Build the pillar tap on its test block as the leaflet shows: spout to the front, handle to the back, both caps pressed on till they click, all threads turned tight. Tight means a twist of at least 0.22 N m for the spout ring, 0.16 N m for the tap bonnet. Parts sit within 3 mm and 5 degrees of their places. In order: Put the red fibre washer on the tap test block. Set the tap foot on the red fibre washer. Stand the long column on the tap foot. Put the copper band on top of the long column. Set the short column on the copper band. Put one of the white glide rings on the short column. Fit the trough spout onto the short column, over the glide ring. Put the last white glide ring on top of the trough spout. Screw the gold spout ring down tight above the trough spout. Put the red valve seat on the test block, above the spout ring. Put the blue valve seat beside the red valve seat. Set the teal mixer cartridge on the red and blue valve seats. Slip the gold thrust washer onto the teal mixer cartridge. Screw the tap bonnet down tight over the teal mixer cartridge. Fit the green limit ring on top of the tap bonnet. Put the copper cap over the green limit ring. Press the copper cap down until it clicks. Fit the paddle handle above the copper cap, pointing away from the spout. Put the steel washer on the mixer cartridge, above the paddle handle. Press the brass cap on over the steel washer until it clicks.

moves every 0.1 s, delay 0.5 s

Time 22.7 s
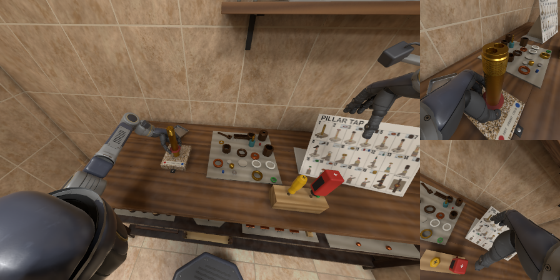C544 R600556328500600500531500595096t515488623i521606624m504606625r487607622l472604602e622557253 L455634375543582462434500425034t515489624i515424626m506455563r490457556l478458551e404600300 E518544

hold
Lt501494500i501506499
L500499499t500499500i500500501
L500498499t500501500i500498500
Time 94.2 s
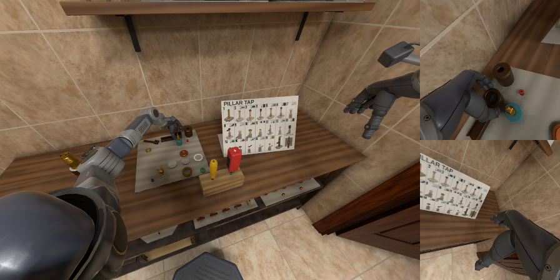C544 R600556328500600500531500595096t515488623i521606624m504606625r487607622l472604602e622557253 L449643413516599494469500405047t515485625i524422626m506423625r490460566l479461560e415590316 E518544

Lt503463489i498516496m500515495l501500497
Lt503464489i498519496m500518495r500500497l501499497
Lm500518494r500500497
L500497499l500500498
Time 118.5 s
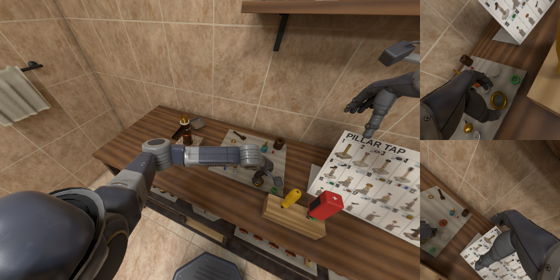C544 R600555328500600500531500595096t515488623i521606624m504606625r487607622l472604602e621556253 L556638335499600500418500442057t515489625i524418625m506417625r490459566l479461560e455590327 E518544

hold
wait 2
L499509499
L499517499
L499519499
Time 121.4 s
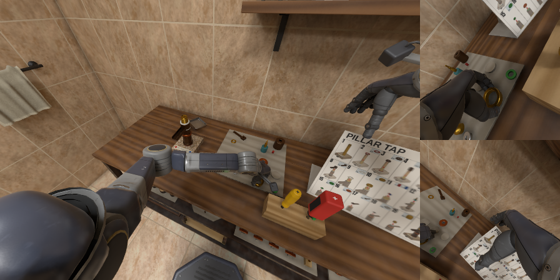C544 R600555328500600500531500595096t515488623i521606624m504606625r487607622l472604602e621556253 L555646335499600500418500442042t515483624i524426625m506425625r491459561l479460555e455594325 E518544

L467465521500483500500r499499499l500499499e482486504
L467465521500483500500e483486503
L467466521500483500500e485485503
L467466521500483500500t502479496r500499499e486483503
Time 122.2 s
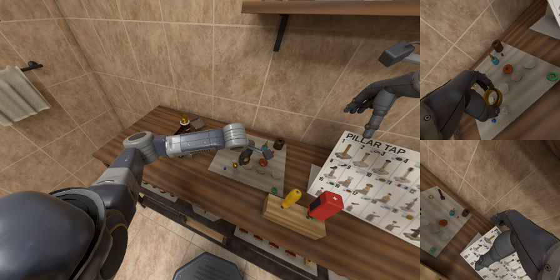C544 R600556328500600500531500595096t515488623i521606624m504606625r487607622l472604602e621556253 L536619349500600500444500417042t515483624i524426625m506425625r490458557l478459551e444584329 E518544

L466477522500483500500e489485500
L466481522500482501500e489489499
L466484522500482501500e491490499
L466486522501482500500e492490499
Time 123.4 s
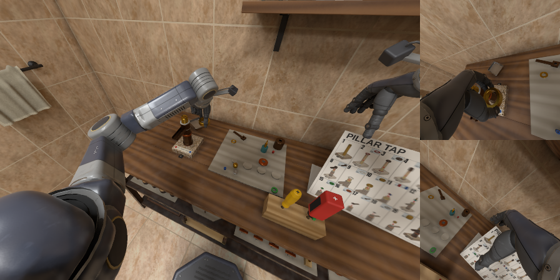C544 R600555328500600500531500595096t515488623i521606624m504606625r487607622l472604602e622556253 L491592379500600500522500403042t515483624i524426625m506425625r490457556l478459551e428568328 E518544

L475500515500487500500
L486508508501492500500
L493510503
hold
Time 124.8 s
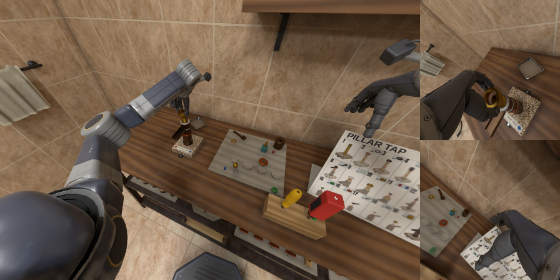C544 R600555328500600500531500595096t515488623i521606624m504606625r487607622l472604602e622556253 L467592396500600500562500421042t515483624i524426625m506425625r490457556l478459551e425565328 E518544

hold
L500501499500500499500
L500503498499500498500
L499505498
L499506499
L500506499
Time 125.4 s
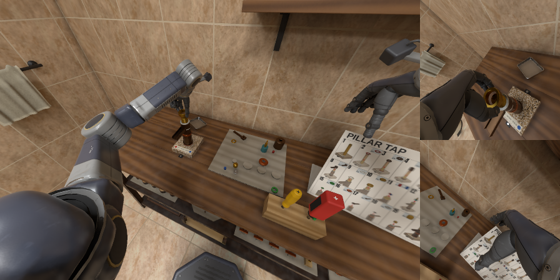C544 R600555328500600500531500595096t515488623i521606624m504606625r487607622l472604602e622556253 L468592396500600500562500422042t515483624i524426625m506425625r490457556l478459551e425565328 E518544

L500506499
L500506499
L499506499
L499506499
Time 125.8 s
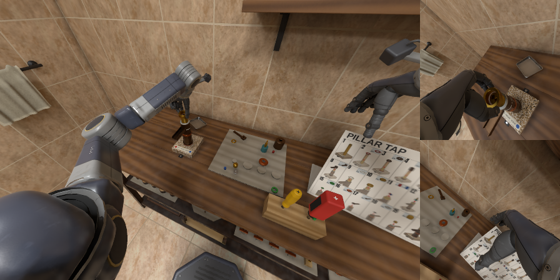C544 R600555328500600500531500595096t515488623i521606624m504606625r487607622l472604602e622556253 L468594396502600499562498422042t515483624i524426625m506425625r490457556l478459551e425567327 E518544

L499507498
L500506498
L500505499e501501500
Le500498500
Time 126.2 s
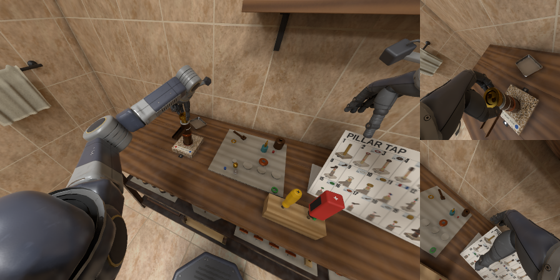C544 R600555328500600500531500595096t515488623i521606624m504606625r487607622l472604602e622556253 L468597396502600499562498422042t515483624i524426625m506425625r490457556l478459551e425568327 E518544

hold
hold
hold
L500500499500523500500
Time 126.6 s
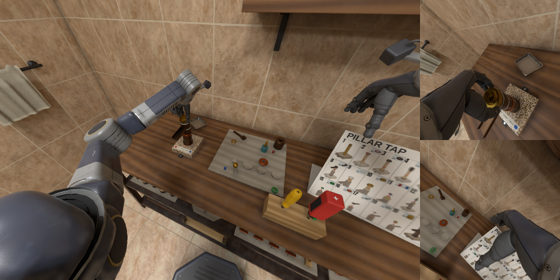C544 R600555328500600500531500595096t515488623i521606624m504606625r487607622l472604602e622556253 L468601395502600499562498422042t515483624i524426625m506425625r490457556l478459551e425571327 E518544

L500500499500547499500t503479495i498511498e466511481
L499500498501554499500
L499500498501554499500e473512480
L500500499501552499500e480504485
L500500499501548499500t500480496
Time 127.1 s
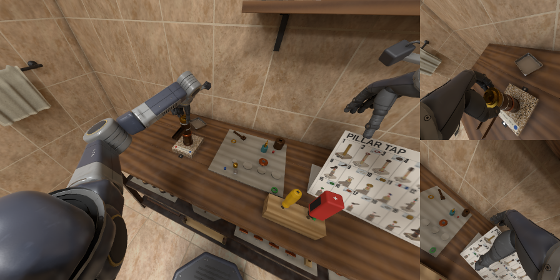C544 R600555328500600500532500595096t515488623i521606624m504606625r487607622l472604602e622556253 L468601396502600499562498422042t515483624i524426625m506426625r490457556l478459551e424570327 E518544

L500499499501533499500
L500499499500514499500
Lt499479496m500509498
hold
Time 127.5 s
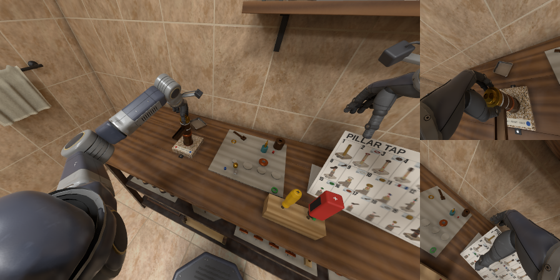C544 R600555328500600500531500595096t515488623i521606624m504606625r487607622l472604602e622556253 L468602396501600499491499400042t518482624i524425625m506425625r490457556l478459551e411575318 E518544

Lt499481496i499510498m501508498
L500500499t500492499i499505499m500504499
L500500500t501500500i500499500m500500499
L501500501499495501500t501502500i500498500m500498500
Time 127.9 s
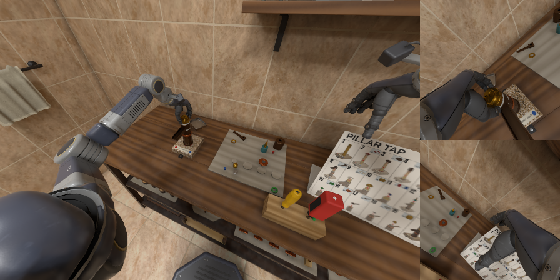C544 R600556328500600500531500595096t515488623i521606624m504606625r487607622l472604602e622556253 L468602396502600499445500417042t518483624i524425625m506426625r490457556l478459551e408577316 E518544

L502500502497487502500t501502500i500497500m500497500
L500500508496483502500t500503500i500496500m500496500e508487509
L496500517496482502500t500503500i500495500m500494500r500502502l500501502
L492500520497482503500t499500500i500496500r500502506l500501503
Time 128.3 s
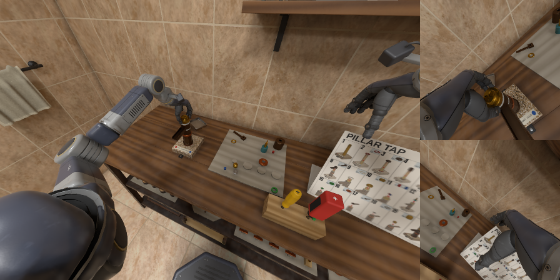C544 R600556328500600500531500595096t515488623i521606624m504606625r487607622l472604602e622556253 L468602396502600499445500416043t517483624i524425625m506425625r490457556l478459551e408577316 E518544

L490500520497482503500t497493500r500500505l501503504
L496499520498487502500t499487500r500500503l501501505
L506499519t502486500r500500502
L515499513t506487500r500500502l500500503
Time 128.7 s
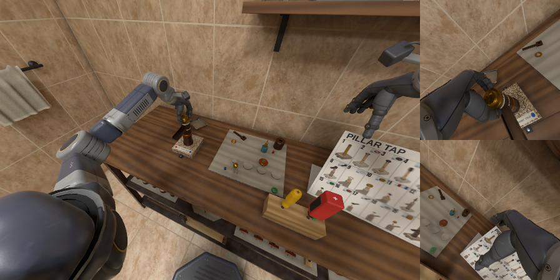C544 R600555328500600500532500595096t515488623i521606624m504606625r487607622l472604602e622556253 L468602398500600495459495409053t517490624i524422625m506422625r490457556l478459551e410574319 E518544

L520498506t509490500r500500502
L521499498t510495501r500500502l500500502
L520500490t510501501r500500502
L514500484500499500500t507506501e498499499
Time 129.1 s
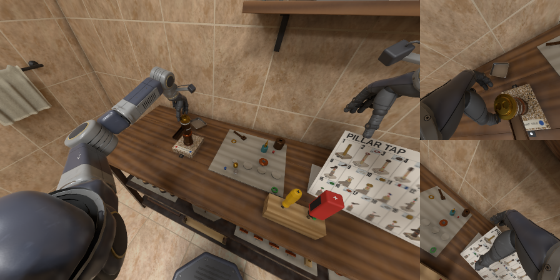C544 R600555328500600500531500595096t515488623i521606624m504606625r487607622l472604602e622556253 L464602406498599490482489402063t509496624i524418625m506418625r490459561l479461556e417569324 E518544

L507501481t505510501r500501501
L498500481t501512501r500501501
L490501482t497513501
L485501487t494512501
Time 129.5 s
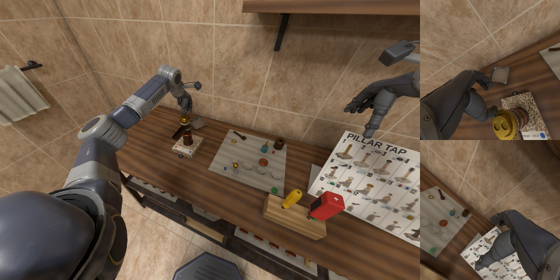C544 R600555328500600500531500595096t515488623i521606624m504606625r487607622l472604602e622556252 L470602410498599490483489402046t513479623i524418625m506418625r490459564l478461559e423567326 E518544

L481500493t493510500
L479500499t491505500
L480500505t490499500
L485500511t489493500
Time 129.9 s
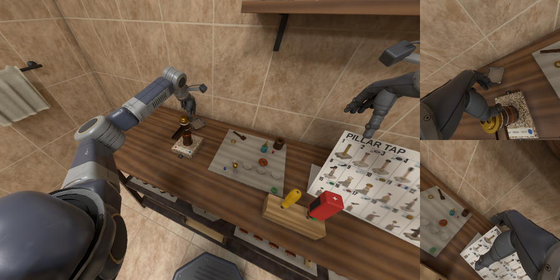C544 R600555327500600500532500595096t515488623i521606624m504606625r487607622l472604602e621556253 L475602404498599490484490402047t523480624i524418625m506418625r490460566l478461560e420568325 E518544

L491499516t490488500
L499499518t495485500
L506499517t500485500
L513499512t505487500
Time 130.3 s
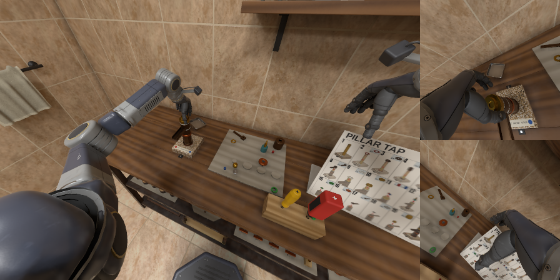C544 R600555328500600500531500595096t515488623i521606624m504606625r487607622l472604602e621556253 L469602400498599490484490402066t523499624i524418625m506418625r490460566l478461560e415570323 E518544

L519499506t507491500
L520499498t509496501e511495506
L519500491t510501501
L514500485t510506502
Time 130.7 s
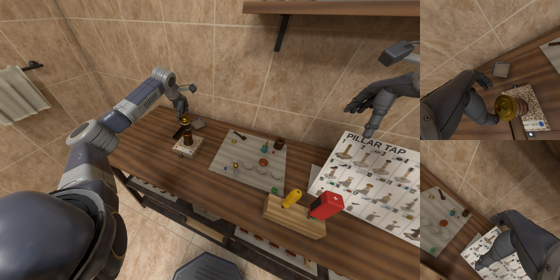C544 R600555328500600500531500595096t515488623i521606624m504606625r487607622l472604602e622556253 L465603406498599489484489402062t507496623i524418625m506418625r490460566l478461560e418569324 E518544

L508501480t508511502
L499501479t504515502
L490502481t499516501
L484501487t495514500
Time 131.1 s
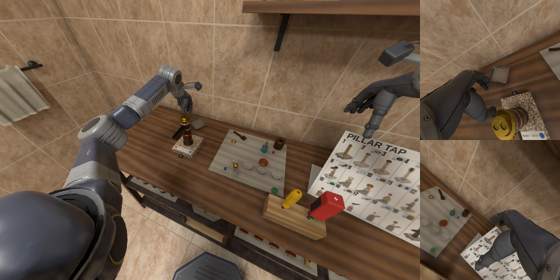C544 R600555328500600500531500595096t515488623i521606624m504606625r487607622l472604602e622556252 L470603410498599489484489402045t509478623i524418625m506418625r490460566l478461560e423567326 E518544

L481501493t493510499
L480501499
L480500505t491499500
L482499512t490494500
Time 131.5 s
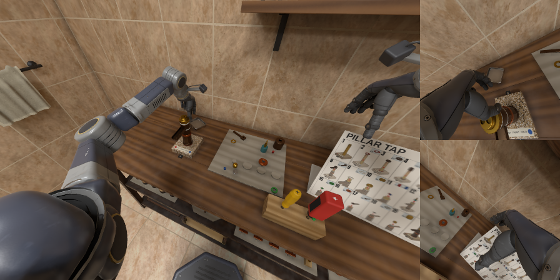C544 R600556327500600500532500595096t515488623i521606624m504606625r487607622l472604602e621556252 L474602403498599490484490402047t523481624i524418625m506418625r490460566l478461560e420568325 E518544

L486499517t489490500
L496500521t493487500
L506500521t498488500e519493511
L515499516t501491500e520492510
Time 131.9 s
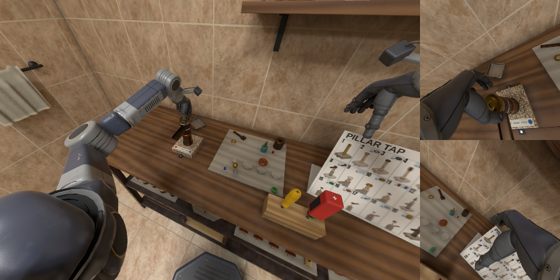C544 R600555328500600500531500595096t515488623i521606624m504606625r487607622l472604602e621556253 L469603400498599490484489402065t523499624i524418625m506418625r490460566l478461560e415570323 E518544

L521498508t503494500
L522498499t504497500
L521499490t505501501
L516500482t505504501
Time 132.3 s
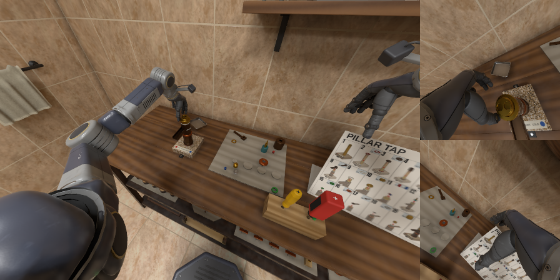C544 R600555328500600500531500595096t515488623i521606624m504606625r487607622l472604602e622556253 L463603406498599489484489402063t511496624i524418625m506418625r490460566l478461560e417569324 E518544

L509501476t504507501
L498500475t502509500
L489500477t499509500e481504490
L481500483t497508500e481502490
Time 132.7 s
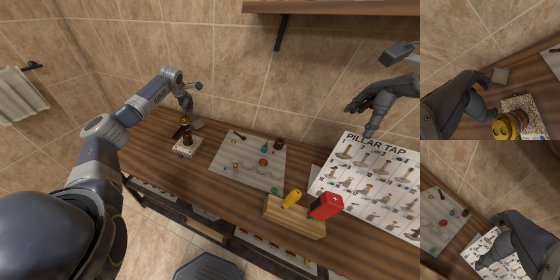C544 R600556328500600500532500595096t515488623i521606624m504606625r487607622l472604602e622556253 L471603411498599489484489402050t511483624i524418625m506418625r490460566l478461560e424567327 E518544

L476500490t496506500e484502491
L475500499t495503500
L477500508t495500500
L482500515t496497500
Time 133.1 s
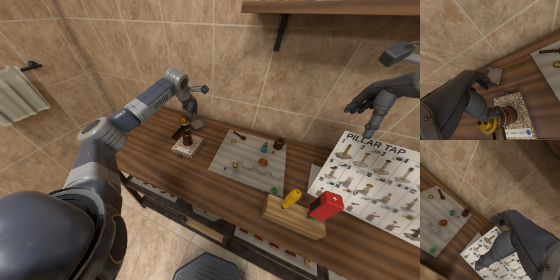C544 R600556327500600500531500595096t515488623i521606624m504606625r487607622l472604602e621556252 L476603403498599490484490402051t518484624i524418625m506418625r490460566l478461560e421569325 E518544

L489499520t497495500
L499498521t499493500
L508499520t501493500
L516499516t503494500
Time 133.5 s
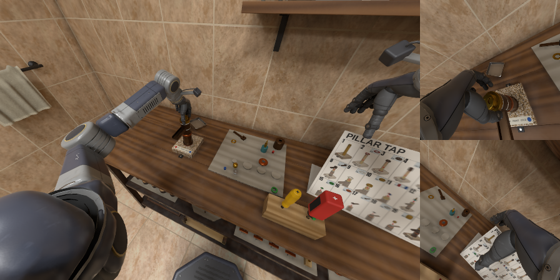C544 R600555328500600500531500595096t515488623i521606624m504606625r487607622l472604602e622556253 L468603399498599490484490402061t517495624i524418625m506418625r490460566l478461560e413570321 E518544

L522499509t504496500
L525499499t505498500e514496506
L524499489t505500500e506497503
L518499480t505503501
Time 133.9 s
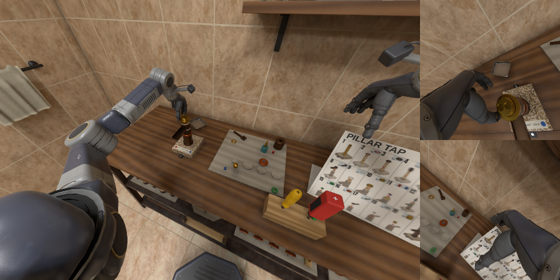C544 R600555328500600500531500595096t515488623i521606624m504606625r487607622l472604602e622556253 L463603407498599489484489402060t511493624i524418625m506418625r490460566l478461560e417569323 E518544

L510500475t504506501
L497500475501495500500t502507501
L485499477502488500500t499508500
L480499481503484500500t497507500
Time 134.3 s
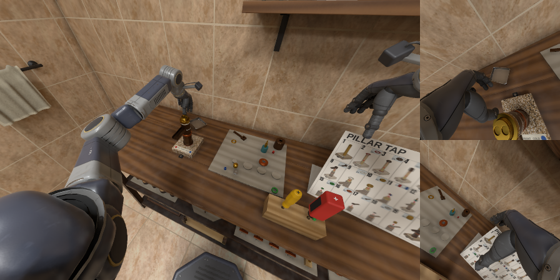C544 R600556328500600500531500595096t515488623i521606624m504606625r487607622l472604602e622556252 L471603411498599489484489402051t512484624i524418625m506418625r490460566l478461560e425567327 E518544

L479499485503483500500t495506500
L485499489503483500500t494502500
L494499492503483501500t496500500e501496501
L499499495503483501500t499498500e504494503
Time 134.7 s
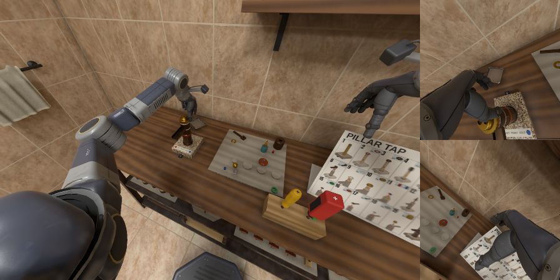C544 R600555327500600500531500595096t515488623i521606624m504606625r487607622l472604602e621556253 L475603403498600491487491401051t519485625i524418625m506418625r490460566l478461560e420568325 E518544

L501498497503483501500t500497500
L501499498502488501500
hold
hold
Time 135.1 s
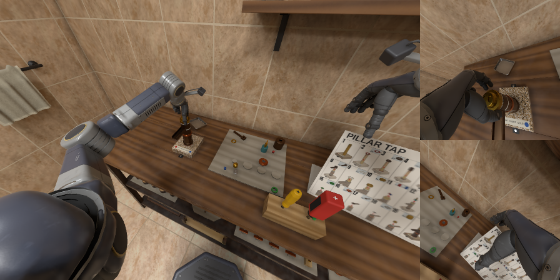C544 R600555328500600500531500595096t515488623i521606624m504606625r487607622l472604602e622556253 L468602397501600496512496401059t516492625i524418625m506418625r490460566l478461560e414570322 E518544

Lt500499500i500502500m500501500
Lt500495500i500505500m500504500
Li500505500
Lt500495500i500505500m500504500
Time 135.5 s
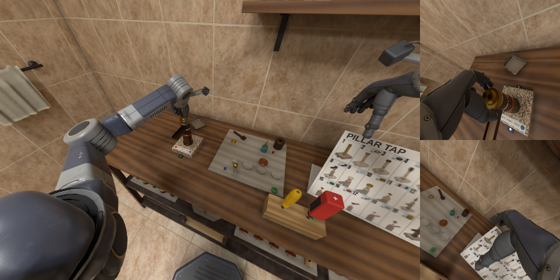C544 R600555328500600500531500595096t515488623i521606624m504606625r487607622l472604602e621556253 L468602396500600500535500406056t515490625i524418625m506418625r490460566l478461560e416568323 E518544

Lt500501500i500505500m500504500
Lt500501500i500505500m500504501
Li500499500m500504501
Li500499500m500505500
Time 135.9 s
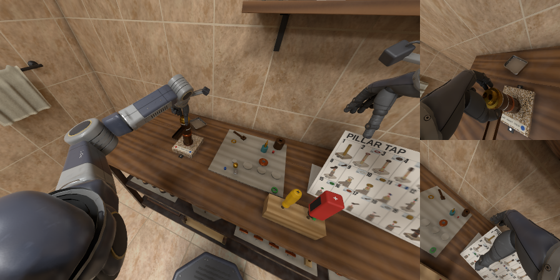C544 R600555328500600500531500595096t515488623i521606624m504606625r487607622l472604602e622556253 L468602396500600500535500406053t515488625i524420625m506419625r490460566l478461560e416568323 E518544

Lt501493499i499504499m500502499l500500499
Lt501484498i499508499m500506498r500500497l501500497
Lt502477496i499512498m500510497
L500499498500508500500m500510497r500500497l501499497
L499499498500520500500t501478496i499513498m500512497r500500497l501500498
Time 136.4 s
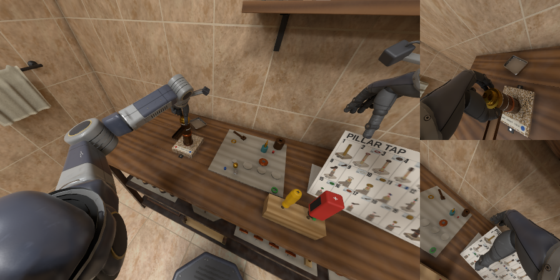C544 R600555328500600500531500595096t515488623i521606624m504606625r487607622l472604602e622556253 L468602396500600500535500406047t515487625i524424625m506425626r490460566l478461560e416568323 E518544

L499499499500526499500r500500497l500500498
L500499499500527499500t499478496r500500497l500500498e485505489
L500499498500528500500
L500499498500528500500t498478495r500499497l500499498
L500500498500527500500
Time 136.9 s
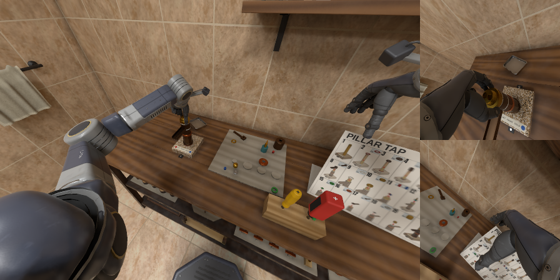C544 R600555328500600500531500595096t515488623i521606624m504606625r487607622l472604602e622556253 L468602396499600500531500405043t516484624i524426625m506426625r490460563l479460557e415568322 E518544

L500500498500528500500
L501499498500528500500t496478495r500499498l500499498e500504499
L501499498500528499500
L500499498500523499500t493479496i499514497m501510497r499499499
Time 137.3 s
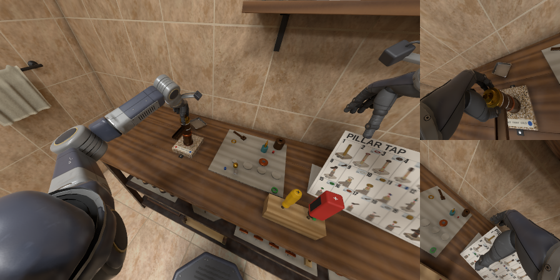C544 R600555328500600500531500595096t515488623i521606624m504606625r487607622l472604602e622556253 L468602396500600500490500400043t517484625i524426626m506427626r490460560l479460554e409571318 E518544

L500499498500515500500
L501499498500511500500t491479495r499498500
L501499498500511500500
L500499498500511500500
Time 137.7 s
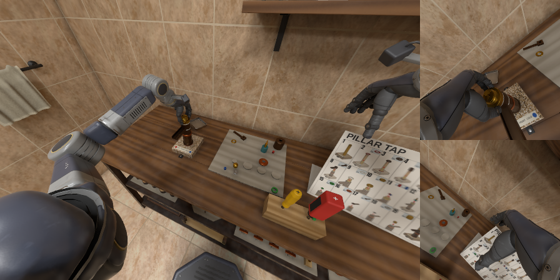C544 R600555328500600500531500595096t515488623i521606624m504606625r487607622l472604602e622556253 L468602396499600500451500413042t519484624i524425626m505427625r490459557l478459552e407574316 E518544

L500499498500510500500
L500499498500510500500t489479495r500500499
L500499497500510500500
L500499497500511500500e505497504
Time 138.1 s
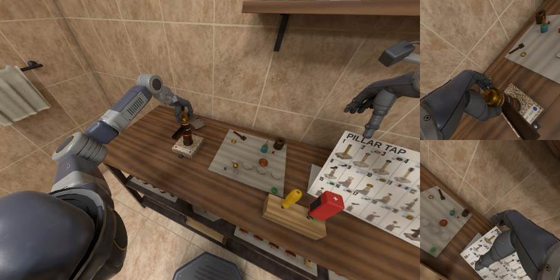C544 R600555328500600500532500595096t515488623i521606624m504606625r487607622l472604602e622556253 L468603396500600500431500427042t519483624i524426626m505427625r490458556l478458551e408575316 E518544

L500499497500511500500
L500499497500511501500t488479495
L500499497500511500500
L500499498500500500500
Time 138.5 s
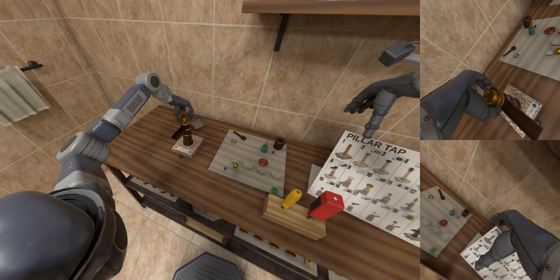C544 R600555328500600500531500595096t515488623i521606624m504606625r487607622l472604602e622556253 L468603396500600500422500438042t519483624i524426626m505427625r489457556l478458551e410575317 E518544

hold
hold
hold
hold
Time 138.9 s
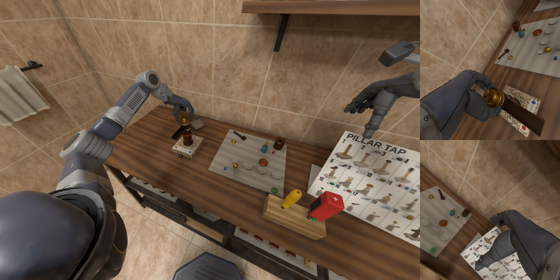C544 R600556327500600500531500595096t515488623i521606624m504606625r487607622l472604602e622556252 L468603396500600500414500449042t518483624i524425626m505427625r490457556l478458551e411575319 E518544

Lt495482496i499512497m501509497
Lt496491499i500505499m501504499
Lt500501500i500499500m500499500
Lt499502500i500498500m500498500
